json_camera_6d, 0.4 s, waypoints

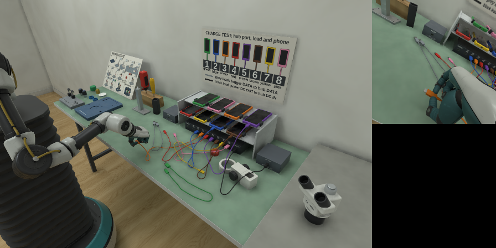R -233 98 1092, -12 76 64, 68 -40 61, 1, tips 18 35 106, 18 57 108, 7 44 63, -10 42 57, -22 41 51. Base. Camera 1442, -4 -85 -52
{"arm": {"position": [-0.233, 0.098, 1.092], "rotation": [-0.723, -0.504, 0.473, 0.681, -0.405, 0.610], "gripper": 0.001, "thumb": [0.018, 0.035, 0.106], "index": [0.018, 0.057, 0.108], "middle": [0.007, 0.044, 0.063], "ring": [-0.010, 0.042, 0.057], "little": [-0.022, 0.041, 0.051]}, "base": [0.000, 0.000, 0.000]}

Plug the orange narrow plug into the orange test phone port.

{"arm": {"position": [-0.212, 0.072, 1.071], "rotation": [-0.593, -0.571, 0.568, 0.800, -0.338, 0.495], "gripper": 0.000, "thumb": [0.019, 0.042, 0.102], "index": [0.020, 0.049, 0.104], "middle": [0.007, 0.045, 0.062], "ring": [-0.010, 0.042, 0.056], "little": [-0.022, 0.042, 0.050]}, "base": [0.000, 0.000, 0.000]}
